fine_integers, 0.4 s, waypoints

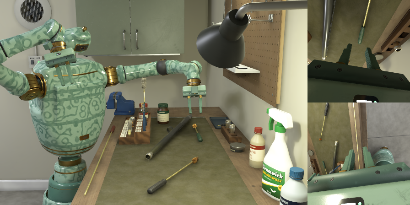R 427 -245 1222, 37 0 -93, -61 -76 -24, 24. L 617 329 1031, 29 -26 -92, 76 65 5, 38. Base. Camera 1545 -929 1397, -68 71 -20, 72 69 -1
42667,-24536,122211,-27762,10314,-5291,2377,61690,32903,103119,11719,24942,-1655,3797,0,0,0

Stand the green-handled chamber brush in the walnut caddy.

42673,-24578,122193,-27765,10318,-5294,2377,62284,34530,98995,10550,24974,-2328,3797,0,2,0
